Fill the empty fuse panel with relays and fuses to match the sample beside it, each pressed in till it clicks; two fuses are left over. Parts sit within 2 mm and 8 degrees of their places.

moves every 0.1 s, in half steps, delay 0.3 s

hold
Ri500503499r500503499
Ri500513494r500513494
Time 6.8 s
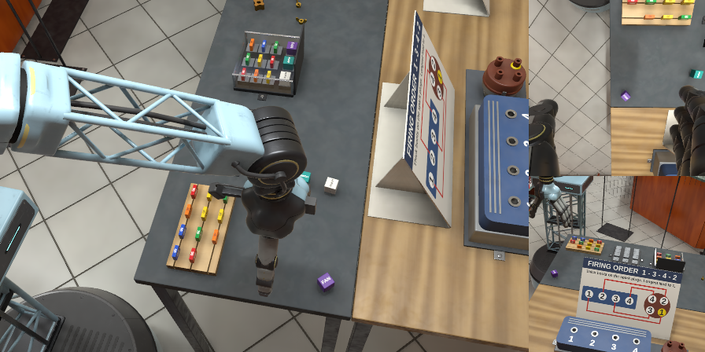C559 R494719352500600500523500597152t500408676i530590678m500590678r470590678e397591328

Ri500520490r500520490
Ri500528482r500528482
Ri500522485r500522485
Ri500515489r500515489
Ri500508494r500508494
hold
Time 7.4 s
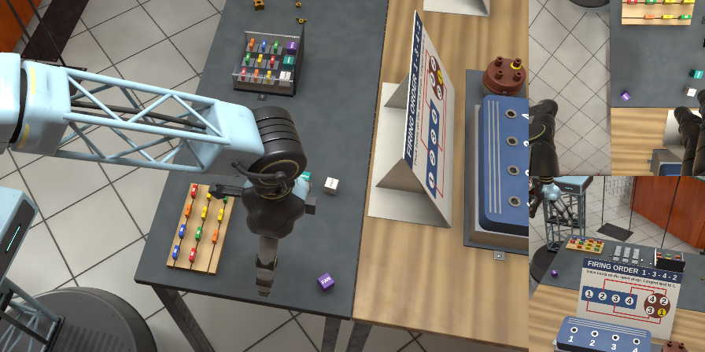C559 R494719352500600500523500597152t500407676i530613666m500590678r470613666e397591328

hold
R497502503t500504500m500497500
R493504507t500507500m500493500
R490506510t500510500m500490500
R490508510t500511500m500489500
R489508512500498500500t500510499m500490499
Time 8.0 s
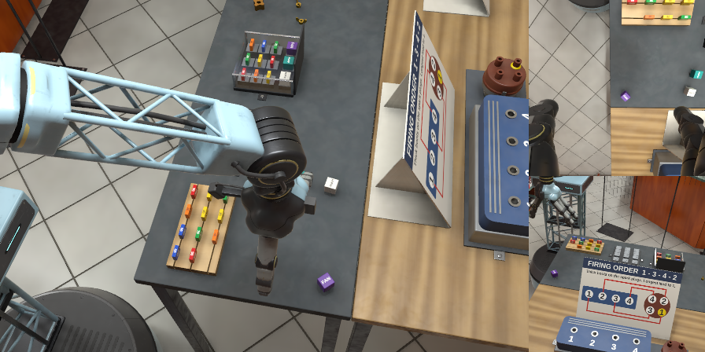C559 R494719353500600500524500597152t500409676i530624658m500588678r470624658e397591328

R489510515t500508499m500490499
R487510518501494499500t500507499m500490499
R485514519503492500500t500506500m500489500
R481516521501488501500t500507500m500489500
R477518525500486500500t500507500m500488500
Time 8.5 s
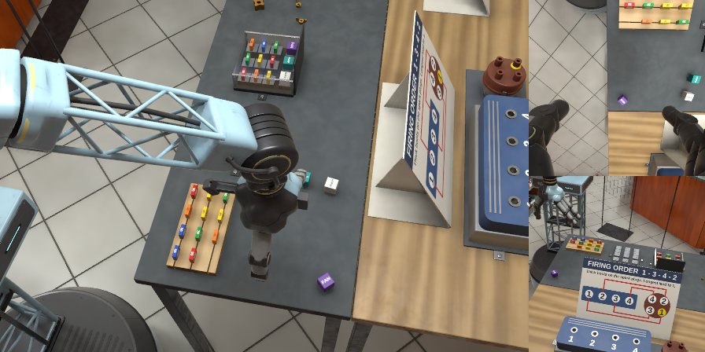C559 R491721356500600500522500597124t500424676i530624658m500571678r470624658e397591329

R476520529501484499500t500508500m500488500
R476520529501484499500t500509500m500488500
R476522526501482501500t500509500m500488500
R477520528501480501500t500509500m500488500
R474520528501480501500t500509500m500488500
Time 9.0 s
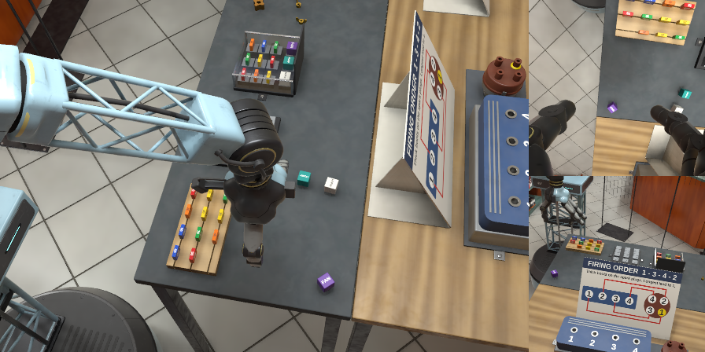C559 R486726363501600501510498599099t500433676i530624658m500555678r470624658e396590330

R476520529501480499500t500509500m500488500
R476520529501478499500t500509500m500488500
R476520529501476501500t500510500m500488500
R476520529501476501500t500511500m500488500
R476522529501476501500t500512500m500489500
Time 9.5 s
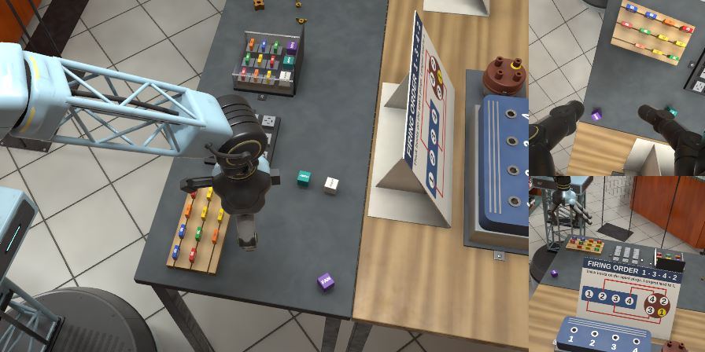C559 R480732370500600502492498600069t500445676i530624658m500537678r470624658e397590331

R473522529500474500500t500512500m500489500
R476520529501474499500t500512500m500495500
R476522529503474500500t500512500m500495500
R477522528501474501500t500513500
R477520528501474501500t500513500
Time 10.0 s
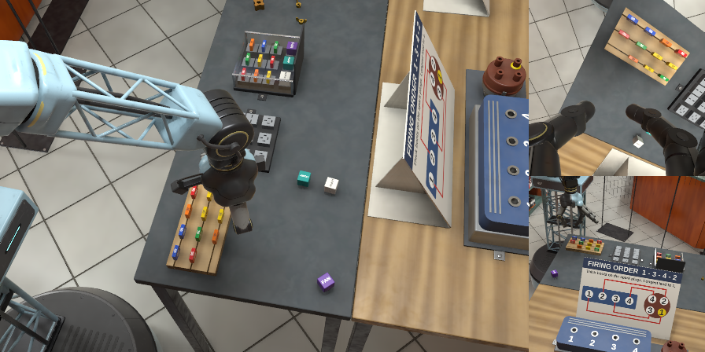C559 R473737378499600503470497595038t500460676i530624658m500521678r470624658e398591332

R476520529501474501500t500512500
R474522528501472501500t500505498i500499500m500491497r500499500
R476522529500472500500t500501499i500501499m500499500r500501499
R476522529500474500500t500503500m500501501
R476520529503474500500t500505499i500503497m500497499r500503497
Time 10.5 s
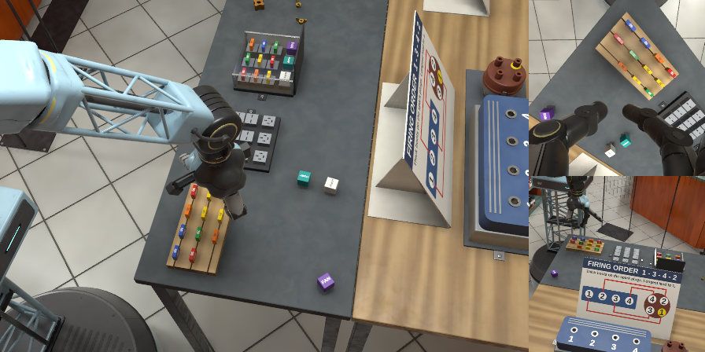C559 R467743386498600503448496585017t500477676i530623658m500517678r470623658e401593333

R476520529503474500500t500511497i500499501m500487494r500499501
R477522528501474501500t500501500i500503497m500502500r500503497
R476522529501474501500t500499501i500505496r500505496
R476522529500474500500i500505496r500505496
R477520528500474500500
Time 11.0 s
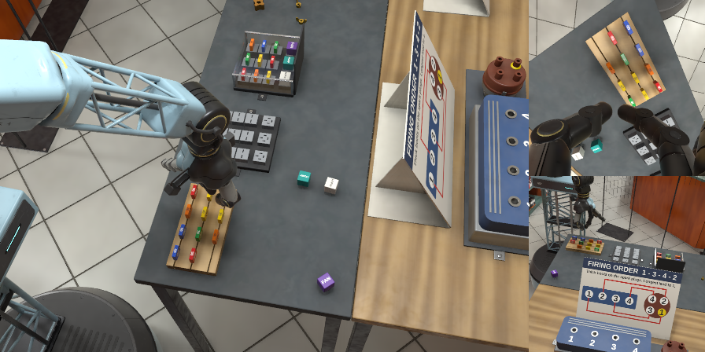C559 R460748393497600504428495570001t500483674i530620661m500508674r470620661e404595335

R476522529501476501500
R476522529501478501500i500501499r500501499
R476522529500478500500i500502498
R476522529500478500500
R477524528501480501500
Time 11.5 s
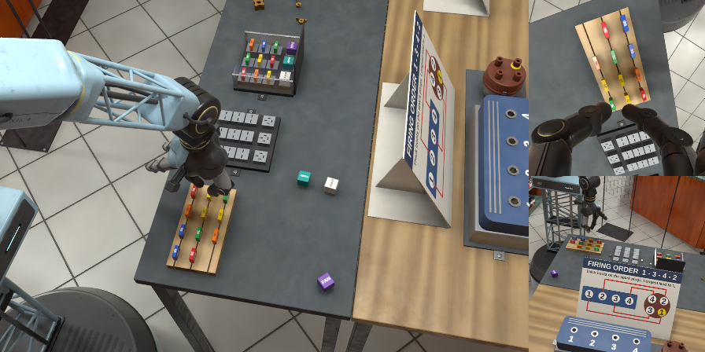C559 R454755401495600503414494551013t500481675i530623658m500517678r470623658e408599338

R476522526501480501500
R476520526501482501500
R478520526500484500500
R481520523500486500500
R482518522501488501500
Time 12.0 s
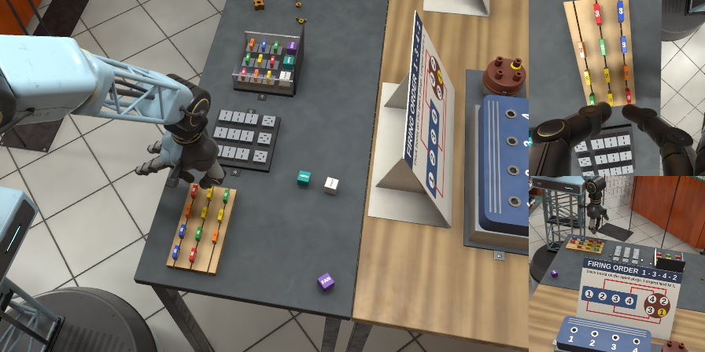C559 R448760408494600502406493534013t500481675i530623659m500517678r470623659e412603342

R485516519501490501500
R488514516500492500500
R489512512500494500500
R492510509
R496508504501498501500
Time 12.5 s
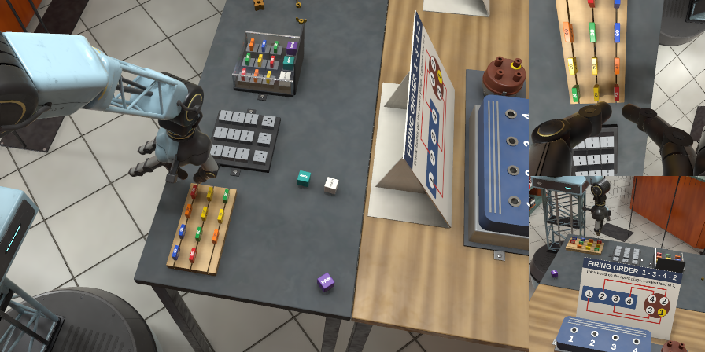C559 R443765414493600502403493523013t500481675i530623659m500517678r470623659e416606347

R497506503500498500500
hold
hold
hold
R501512499
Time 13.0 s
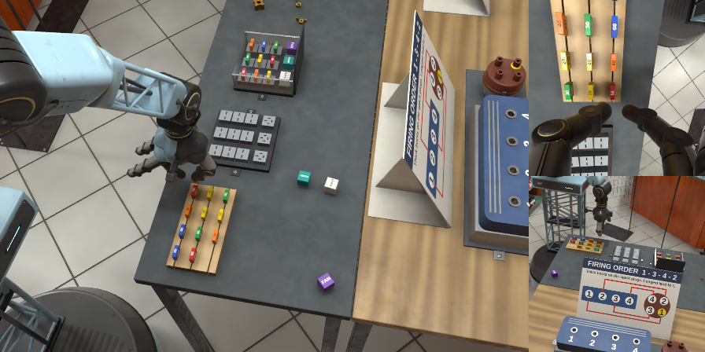C559 R442768416493600502402493520013t500481675i530623659m500517678r470623659e417608349

R503524497500498500500
R503540497
R504548496500498500500
R501546496
R501534499
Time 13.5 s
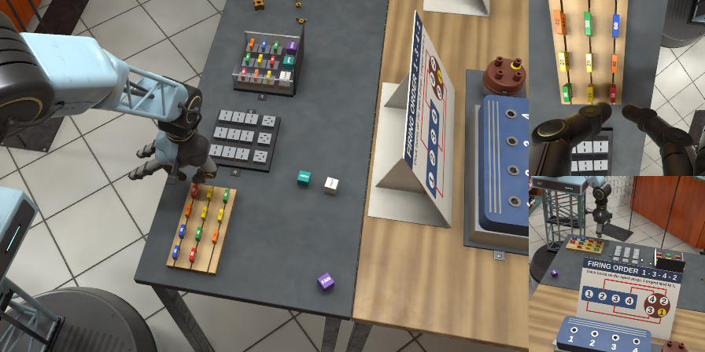C559 R442771416493600502402492519013t500481675i530623659m500517678r470623659e418609350

R499524499
R500520500
R500514500
R499510499
R499504499
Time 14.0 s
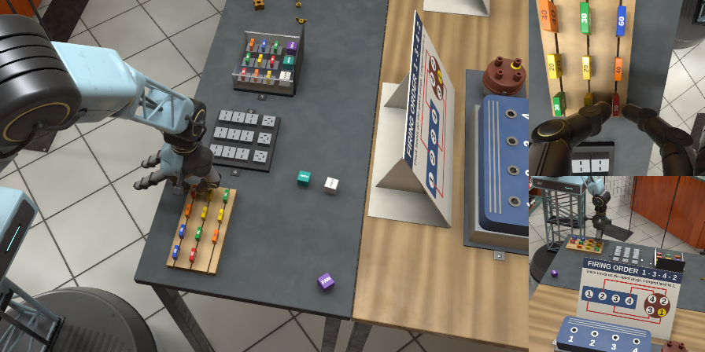C559 R442781415492600501402492519013t500481675i530623659m500517678r470623659e423615353

hold
hold
Rt500503500i500502498m500498500
Rt500504500m500496500
hold
Rt500504500m500496500
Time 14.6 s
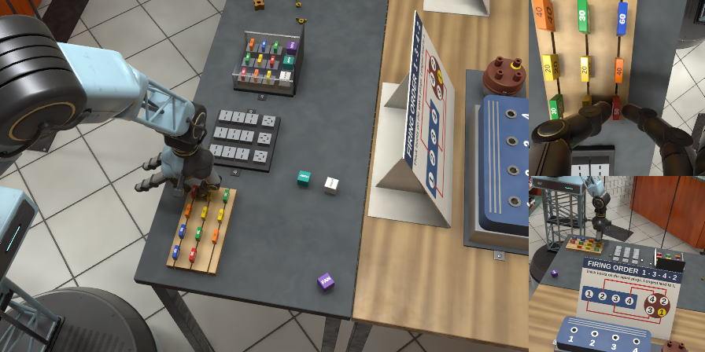C559 R442783415493600501402492519013t500481676i530623659m500517678r470623659e424617355

Rt500499500m500501500
Rt500507497i500501499m500488495r500499500
Rt500515493i500498502m500476488r500496503
Rt500521489i500494505m500468482r500493506
Ri500492507m500470484r500493505
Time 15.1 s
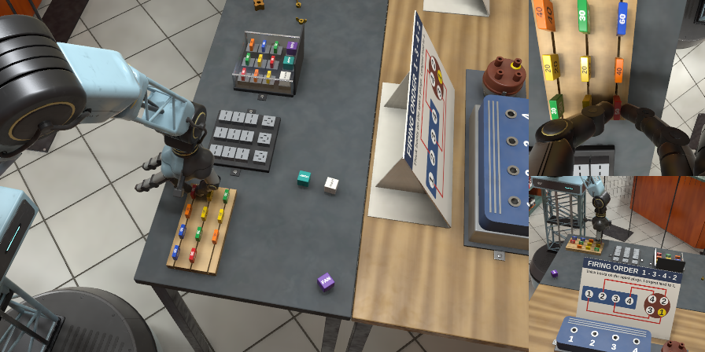C559 R442783415493600501402492519007t500484676i530622660m500515678r470623659e424617355

Rt500520490i500491506r500495504
Ri500493505r500495503
Ri500493505r500493504
Ri500492505r500495503
R500492500i500495503r500493504
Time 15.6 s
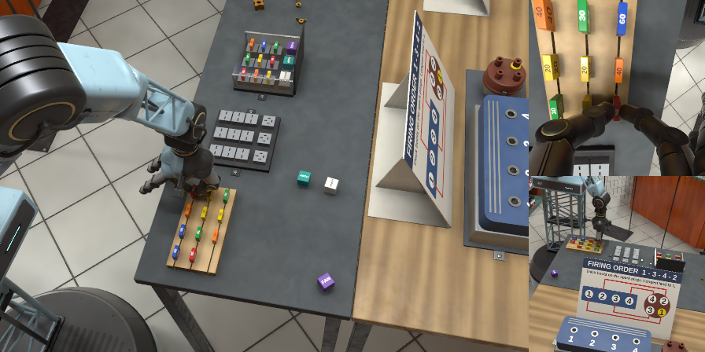C559 R442783415493600501402492519002t500486674i530611668m500512676r470612667e424617355

R500478500i500499500r500493504
R503460506i500498501
R508442515e478472485
R516438539501500501500i500495503r500497502e481480496
R525452567
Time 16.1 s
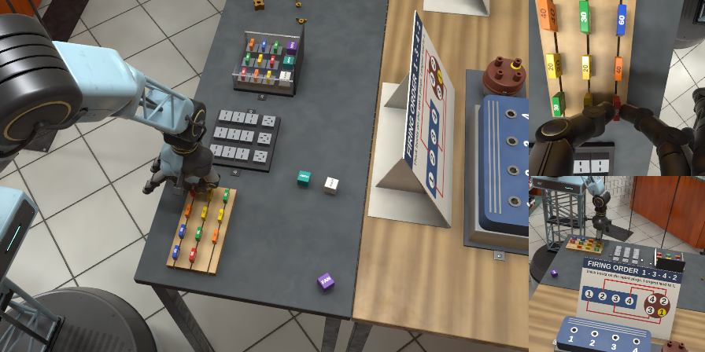C559 R442780415493600501402493519002t500486674i530605672m500512677r470602673e423616354

R535474586500502503500
R538494595i500499500r500500499
R536510591
R530524580501502501500
R523532557i500497501r500497501
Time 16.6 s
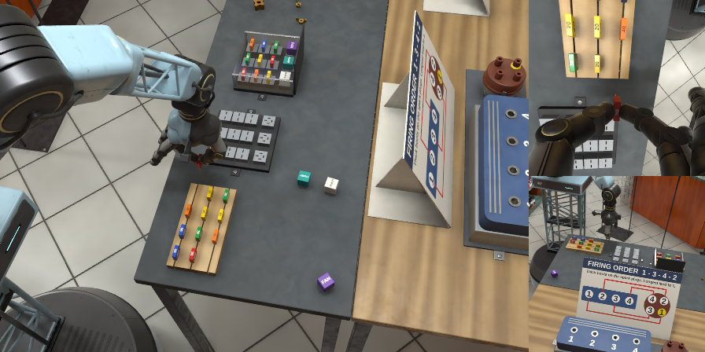C559 R448768430491600502402491520002t500486674i530600674m500512676r470599675e421614355

R512534528
R503526508
Ri500497501r500498501
hold
hold
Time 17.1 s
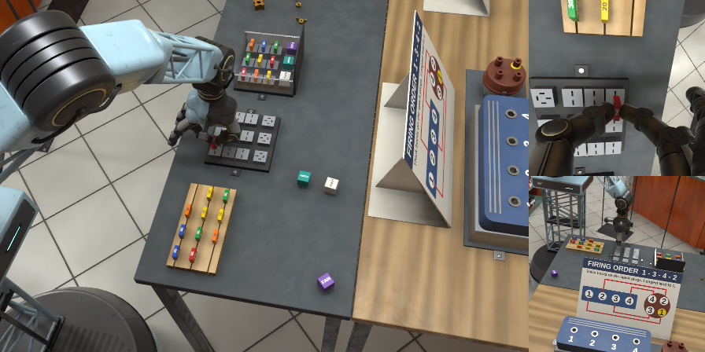C559 R454775445490599502403490521002t500486674i530597675m500512676r470596675e428626366

hold
R501500499
hold
R501500499
hold
hold
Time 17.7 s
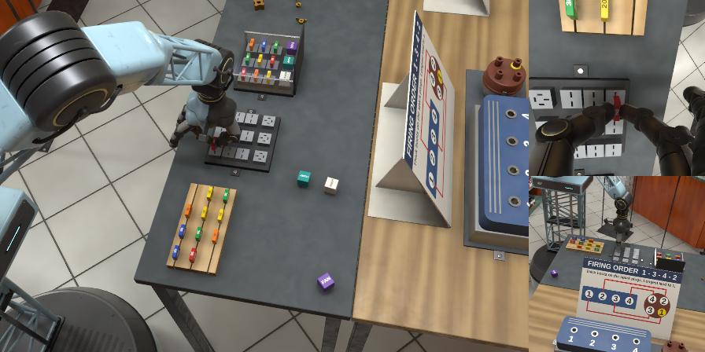C559 R454776445491600502403490521002t500486674i530595676m500512676r470595676e428627367

hold
R499502499
R497504500500500497500
R497508500
R499508501
R500510500
R501510499
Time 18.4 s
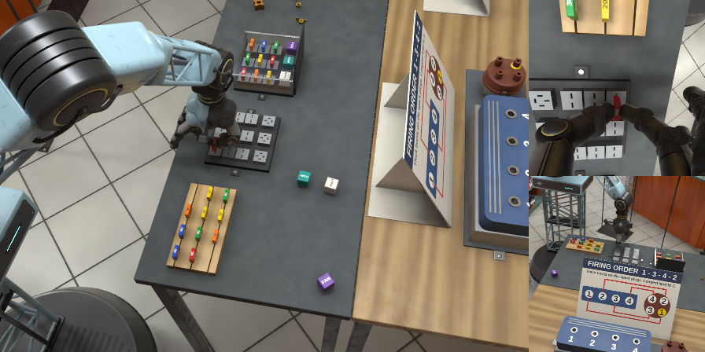C559 R454777445491600502403491521002t500486674i530595676m500512676r470595676e428627367

R501512499
R501514499
R501516499
R500516497
R500518497
